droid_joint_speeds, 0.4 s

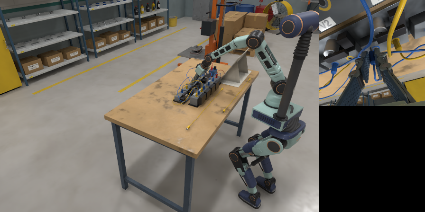R joints -40 31 -25 100 14 23 2, 635 194 98, 49 6 -87, -13 99 -1, 13. Torso joints 279. Base. Camera -559 1472 944, 67 -51 -53, -62 -79 -2

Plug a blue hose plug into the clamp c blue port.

[0.01, 0.09, 0.01, -0.11, 0.01, 0.03, 0.02, 1.00, 0.000, 0.000, 0.000, 0.000]
